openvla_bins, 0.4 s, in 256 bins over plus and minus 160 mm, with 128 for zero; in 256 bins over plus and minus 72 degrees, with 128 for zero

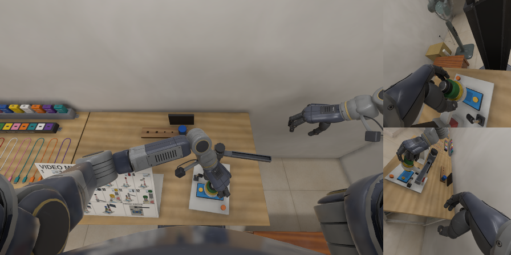R 409 10 629, 0 50 87, -93 -31 18, 50, tips 16 14 125, 24 79 126, 6 79 126, -10 40 66, -21 39 60. L 85 226 661, 0 49 87, -66 -66 36, 63, tips 15 -8 124, 24 -86 126, 6 -85 125, -10 -41 66, -21 -40 59. Base. Head 0 60. Camera 854, 0 -49 -87

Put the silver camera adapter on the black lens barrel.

128 128 128 128 128 128 131 128 128 128 128 128 128 128 128 128 128 128 128 128 128 128 123 114 105 128 128 128 146 128 124 128 128 131 128 128 132 129 128 128 128 128 129 128 128 128 128 128 128
